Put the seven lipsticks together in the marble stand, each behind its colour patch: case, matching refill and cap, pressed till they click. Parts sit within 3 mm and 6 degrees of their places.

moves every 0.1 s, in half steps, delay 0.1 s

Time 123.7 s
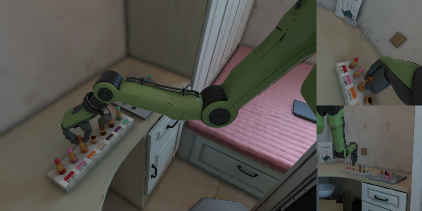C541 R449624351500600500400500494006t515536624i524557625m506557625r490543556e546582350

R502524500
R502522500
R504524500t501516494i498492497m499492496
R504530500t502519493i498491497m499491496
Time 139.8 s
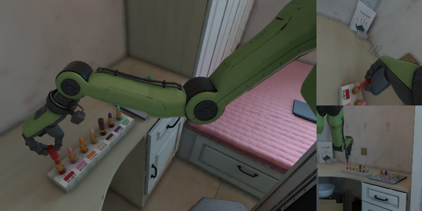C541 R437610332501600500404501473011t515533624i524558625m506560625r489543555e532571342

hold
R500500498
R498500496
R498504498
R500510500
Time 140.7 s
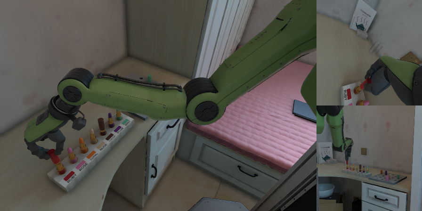C541 R437615332500600500403500474011t515533624i524558625m506560625r489543555e532571342

R502538500
R502534502500502500500
R502528500
R504522500
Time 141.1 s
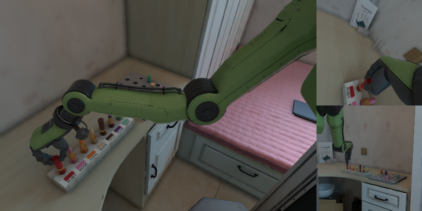C541 R437622332500600500403500475011t515533624i524558625m506560625r489543555e533572343

R506522501
hold
hold
R504512500t501509497i499495498m500496498
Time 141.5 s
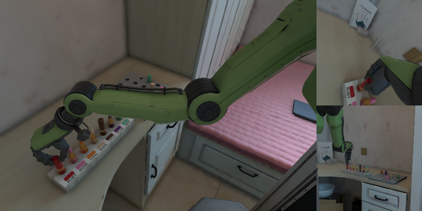C541 R438622332499600500403499476010t515533624i524558625m506559625r489543555e533572343

R504506500t500501500i500500501m500499500
R502504498t500499500i500502500m500501500
R502500498t500498500i500503500m500503500
R502482500t500497500i500504499m500504500
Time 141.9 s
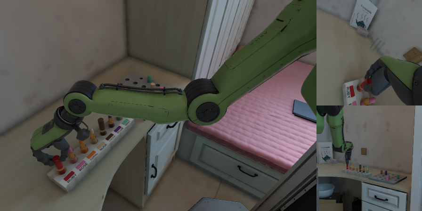C541 R438622332500600500403500475014t515531624i524560626m506561625r489543555e533572343

R504464502t500496500i500507500m500505500r500499503
R514456518500502500500t500496500i500506500r501498506
R530464538500508500500t500498500r501498508
R551480568500518500500i500501500
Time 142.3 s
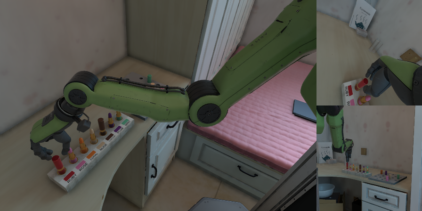C541 R440615334500600500403500476024t515527624i524566625m506566625r490541560e534573343

R567494590500526500500m501501500r500499504
R575502601500532500500
R577500603500534500500r500500502
R579500605500536498500
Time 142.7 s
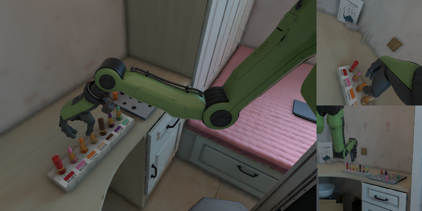C541 R453614352499600499400499495025t515527624i524567625m506567625r490540565e546582349

R579500607500538498500
R577502607500542498500
R579502607500544498500
R579500605500544500500
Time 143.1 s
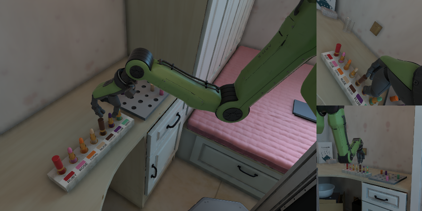C541 R469614374500600499403500524025t515527624i524567625m507567625r490540566e560589362

R579500605502546500500
R579500607500550498500
R577500607500552498500
R577500605500556498500
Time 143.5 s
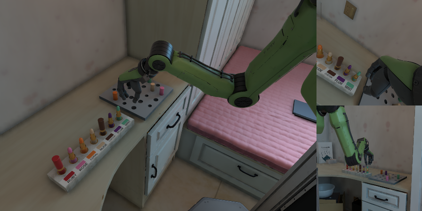C541 R485614395500600499417500555025t515527624i524567625m507567625r490540566e575589379

R577500603500560498500
R576498599500564500500
R568498594502564500500
R561500585502564498500
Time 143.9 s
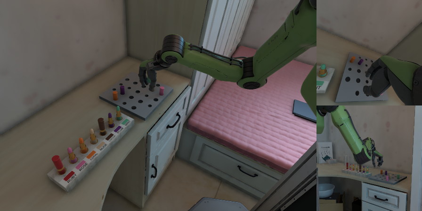C541 R501614416500600499447500585025t515527624i524567625m507567625r490540566e586584396

R556506577500566498500
R551518568500564498500
R546528559502556500500
R534538542
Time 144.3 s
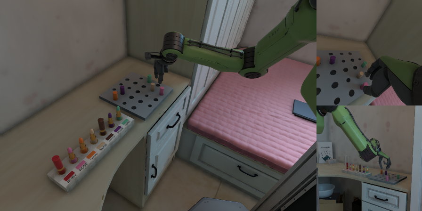C541 R512617431500600499490501599025t515527624i524567625m507567625r490540566e588578404

R519540524500506498500
R509526511500496498500
R504510502
hold
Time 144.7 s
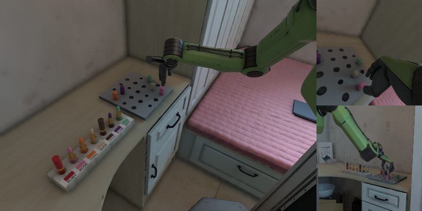C541 R515623436500600500497500600025t515527624i524567625m507567625r490540566e590577405

hold
R498518500500486500500
R496536500500474500500t500503501i500496500m500497501
R498546500500470500500t500504501i500495500m500496501
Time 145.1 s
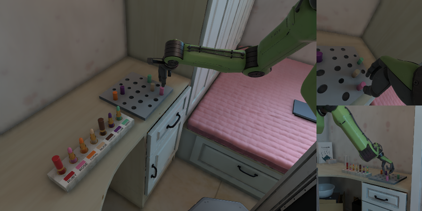C541 R515626436501600500491500600025t515527624i524567625m507567625r490540566e591577405

R500542498500474502500t500504500i500495500m500495500
R500530498500482502500t500506500i500495500m500494500
Rt500506500i500495500m500494500
R498502500500498500500t500500499i500499500m500497500
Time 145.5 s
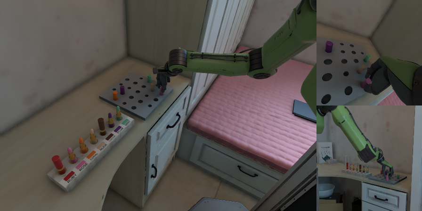C541 R515633436500600500475500597014t515531625i524561626m507561626r490540566e595578404

Rt501507497i499497498m499497498r500500499
R500502500t501515494i499494497m499494496r500500497
Rt502518494i499492497m499493496
R500496500500502500500t501517495m500493497r500500497
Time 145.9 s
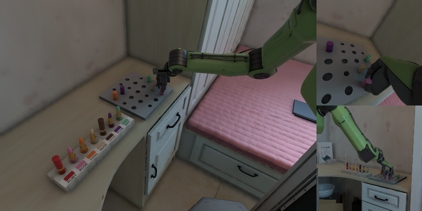C541 R515633436500600500475500597012t515533624i524560625m506560625r490540564e596578404

R500478500500512500500r500500497
R498456498500524500500
R491424491500532500500i498491497m500492496r500500497
R484402480500530500500t501517494
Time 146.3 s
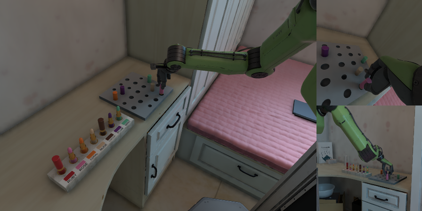C541 R515627435500600500486500599011t515534624i524560625m506560625r490540561e594578405

R470404460500502500500t501518494m499491496r500501497
R456424443500468498500
R447454430500442498500t502518494r500501498
R440478423500432500500
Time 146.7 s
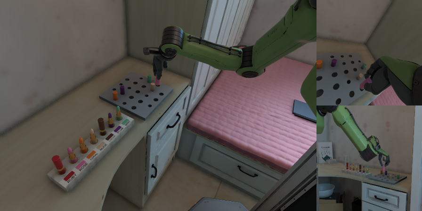C541 R508609426500600500479500598011t515534624i524560625m505560625r490541558e586578405

R435494416500430500500r500501499
R429500410500432500500
R424502401500434500500
R421502397500438502500
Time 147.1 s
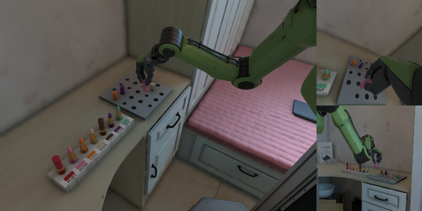C541 R494608409501600500435500576011t515534624i524560625m505560625r490542556e582584395

R419500394500442502500
R419500394500444500500
R419500394500448500500
R419500394500452502500
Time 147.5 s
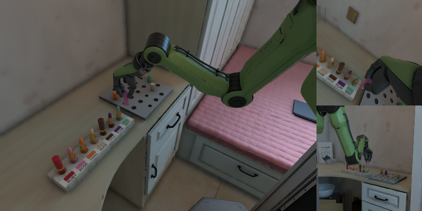C541 R478608388501600500410501543011t515534624i524560625m505560625r490542556e569589378

R421500395500454502500
R421500395500456500500
R421500395500458500500
R421500395498460500500
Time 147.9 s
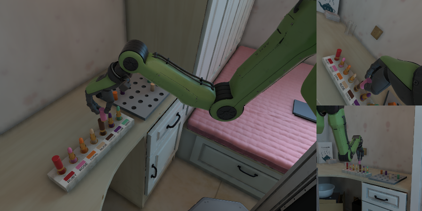C541 R462608367501600500401501512011t515534624i524560625m505560625r490542556e555587361

R423502397498464502500t501517494i498490497r500501499
R428502404500468502500
R446506426500476502500
R463508450500486500500
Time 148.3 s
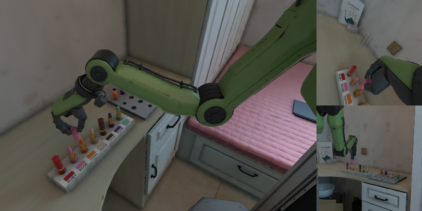C541 R446608346500600500401500487011t515534624i524559625m505560625r490543556e542579349

R485508474498494500500
hold
hold
R500500500
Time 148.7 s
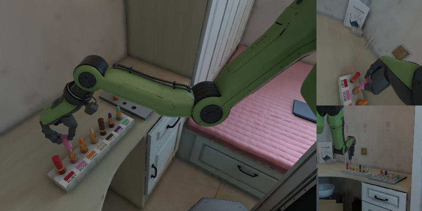C541 R443610342501600500402501483011t515534624i524559625m505560625r490543555e538576346

hold
hold
R500506500
R500512500
R500522500
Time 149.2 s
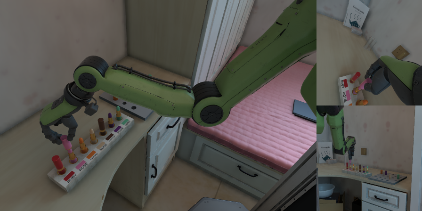C541 R443610341500600500402500483011t515534624i524559625m505560625r490543555e538576346

R500530500
R502538502500502500500
R502540502i497490496
R504540502500502500500
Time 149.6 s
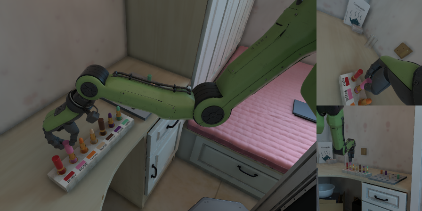C541 R443617342500600500401500484011t515534624i524559625m505560625r490543555e539577346

R502534500
R502528500500502502500
R504524500
hold
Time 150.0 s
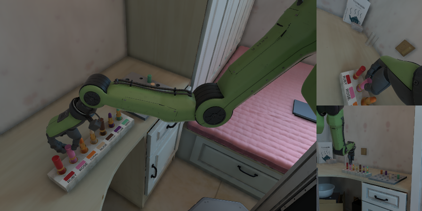C541 R443622342499600500401499485011t515533624i523559625m505559624r490543555e540578346

R504520500
Rm501493497
hold
Rt501514496i499493498m500495498
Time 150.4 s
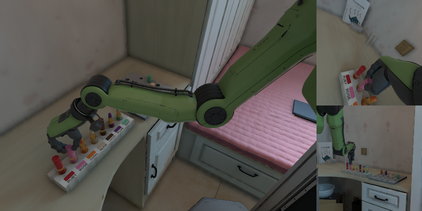C541 R443622342498600500401498485011t514533624i523559625m506559624r490543555e540578346

R504512500t500505499i500498500m499498500
R504506500t500499500i500501500m499500500
R502504500t500498500i500502500m500502500
R502500498t500497500i500503500m500503500
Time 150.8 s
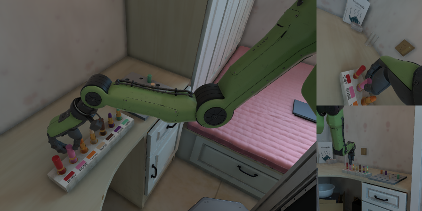C541 R444622342499600500401499485014t514531624i523560625m505560625r490543555e540578346

R502482498500498498500t500497500i500504500m500504500
R502462502
R504456521500504500500i500503500m500503500r500498504
R511464545500514500500t501499500r500499505
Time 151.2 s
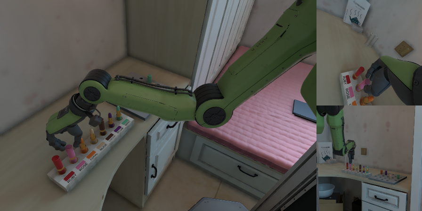C541 R444618342500600500401500484021t514528624i523564625m505564624r490543556e540578346

R519480581500524500500t501499500i500502500r500499505
R527492606500534500500m501501500r500499506
R531500620500538500500t500499500
R533500624500540498500r500499504
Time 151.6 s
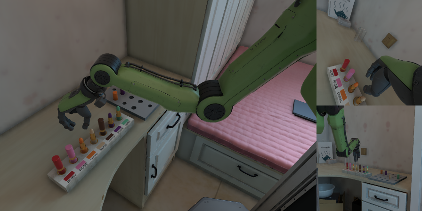C541 R448614360500600500400500503023t515528624i523566625m506566625r490541563e543581353

R532500626500542498500
R530500626500542500500
R532502626500542500500
R532500626500542500500
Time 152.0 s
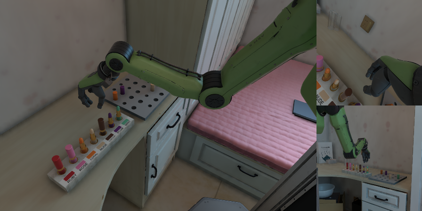C541 R454614385500600500406500533024t515527624i523567625m506566625r490541566e548582368

R532498626500544500500
R533504624500542500500
R529518616502538500500
R525532601502530500500
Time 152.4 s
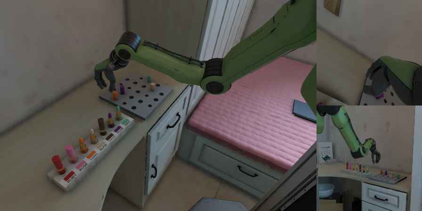C541 R461615410500600500420500560024t515527624i523567625m506566625r490541566e552580383

R519540568500518500500
R510540535500508500500
R507526513
R504510504
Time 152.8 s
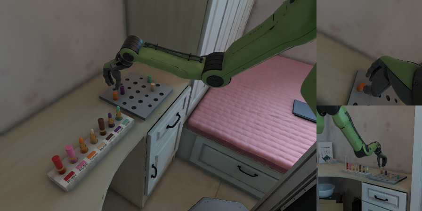C541 R463623422500600499428500569024t515527624i523567625m506566625r490541566e554578389

hold
hold
R498518500500496500500
R498536500t500504500i500497500m500497500
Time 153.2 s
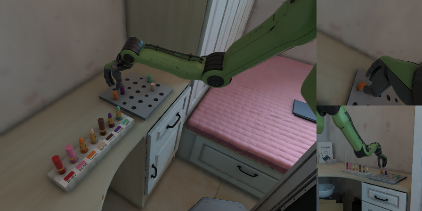C541 R464623423500600500427500569024t515527624i523567625m506566625r490541566e554578389

R500546498500494500500i500496500
R500544500500494500500t500504500m500496500
R500530498t500504500i500496500m500496500
R500512500i500496500
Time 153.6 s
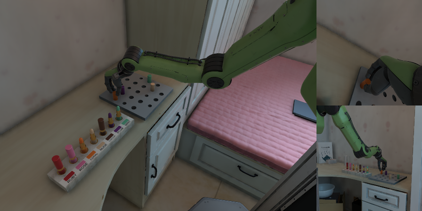C541 R464633423500600500425500566017t515531624i523563625m506563625r490541566e554579388

Rt500499500i500496500m500496500
Rt500503499i500499500m500499500
Rt501511497i500497499m500497499r500500499
Rt502519494i499494497m499495497r500500497
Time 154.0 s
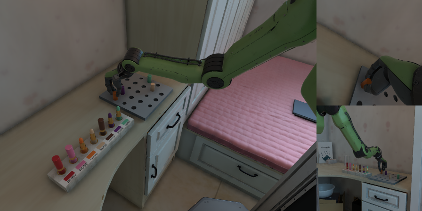C541 R463633423500600500425500566014t515531624i524561625m506561625r490541566e554579388

Rt502520493i499492497m499492496
Ri498490497m499491496r500500497
R500488498t502517494r500500497
R500468498500502500500
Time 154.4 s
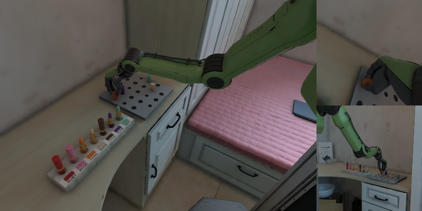C541 R464633423500600500425500566011t515535623i524561625m505561625r490541562e554579388

R497438492500504500500r500500497
R494410481
R491404457500496500500r500501497
R486420430500484500500
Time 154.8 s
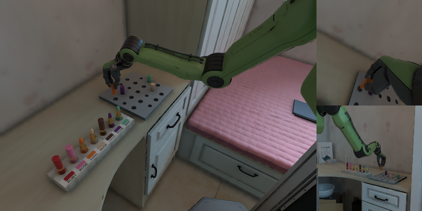C541 R463619420500600500426500567011t515534624i524560625m505560624r490541559e554579389

R479448403500472498500
R473474382500462498500t501517494r500501499
R472492372500456500500
R470500368500454500500
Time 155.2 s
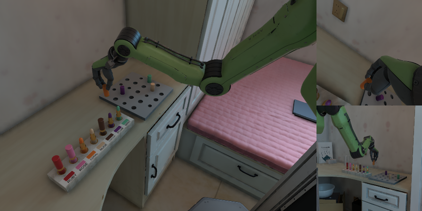C541 R459610400500600500413500549011t515534624i524560625m505560624r490542557e551580381

R470500368500454500500
R471500366500454500500
R472500368498456500500
R474500372498458500500
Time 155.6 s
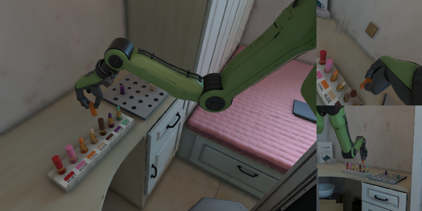C541 R453610373500600500402500518011t515534624i523560625m505560624r490542556e548583365

R478500389500464500500
R483500416500472500500
R490500449500484500500
R495500475
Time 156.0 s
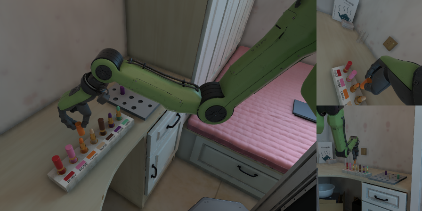C541 R449610353500600500400500495011t515534624i523560625m505560624r490542556e543581352

hold
R500500498500500500500
hold
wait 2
R500502498
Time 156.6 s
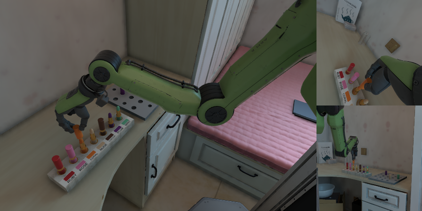C541 R449610351500600500400500493011t515534624i523560625m505560624r490542556e543580350

R500506498
R502512498500500500500
R502520500
R502530500i498489496m501492497r499501499
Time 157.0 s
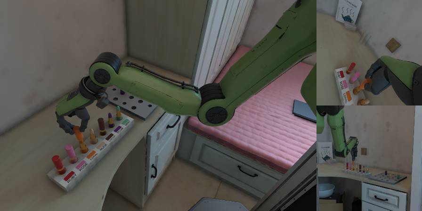C541 R449611351500600500400500493011t515534624i523560625m505560624r490542556e543581350

R502538500500502500500
R504540500
R504538500
R504538500
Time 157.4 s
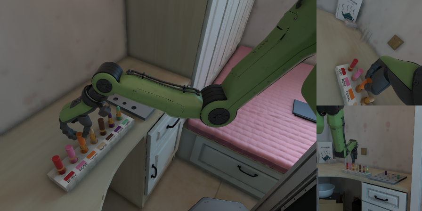C541 R450619351501600500400501494011t514534624i523560625m507561625r489543556e545582350

R502528502
R504524500500502500500
R506522501
hold
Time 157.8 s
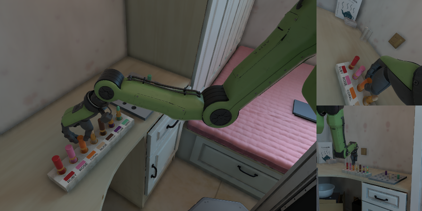C541 R450622351499600500400499494011t514534624i523560625m507561624r489543556e546582350

R504520500
hold
R504518498t502513496i499493498m499494498
R504512498t501505499i500498499m500498499
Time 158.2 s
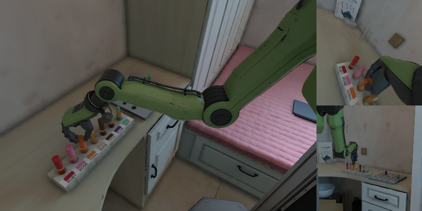C541 R450622351499600500400499495011t514534624i523559625m507561624r489543556e546582350

R504506498t500499500i500501500m500501500
R504504500t500498500i500502500m501502500
R502500500t500497500i500503500m500503500
R500478500500498500500t500497500i500504500m500504500
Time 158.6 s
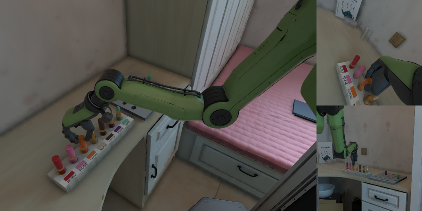C541 R450623351500600500400500494016t514531624i524561625m507562624r489543556e546583350

R502458502
R512456519500506500500t501498500i500503500r500498504
R525466543500514500500t501498500r500499505
R544482575500526500500m500501500r501499505
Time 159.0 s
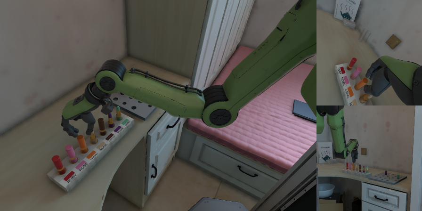C541 R452616354500600500400500497022t514529624i524565625m507566624r489542558e546583351

R560492597500534500500m500501501r501499505
R568500610500540498500r500499505
R568500612500544498500r500499504
R568500614500546500500
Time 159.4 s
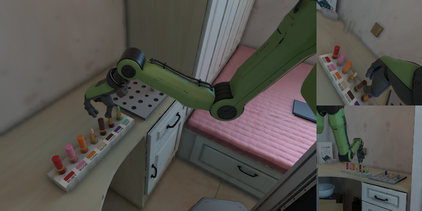C541 R464614374500600500402500522024t515527624i524566625m507567625r490541564e556587361

R568500614500546500500
R568500614500548498500
R568500614500552498500r500500501
R568500614500554500500
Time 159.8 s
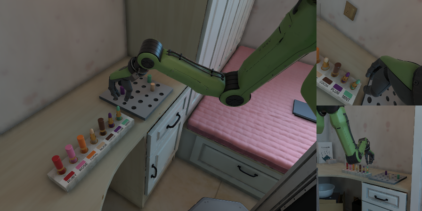C541 R477614397500600500415500553024t515527624i524566625m507567625r490541565e568588378

R570500614500558500500
R570498614500562498500
R566498612500566498500
R563500604500568498500
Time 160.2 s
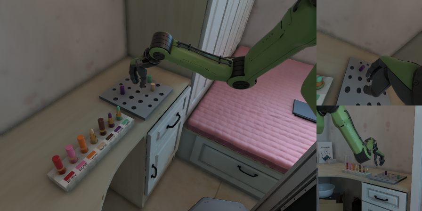C541 R491614420500600499445501584024t515527624i524566625m507567625r490541566e577583395

R558502595502566500500
R551514582502558500500
R541528567502544500500
R526540541500518498500
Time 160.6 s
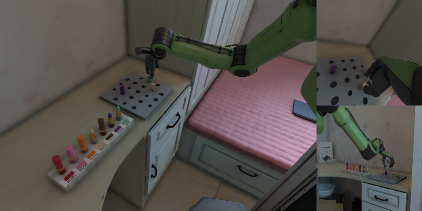C541 R502616438500600500486500599024t515527624i524566625m507567625r490541566e580577405

R512542517500496498500
R506528505
R502510500
R500500500
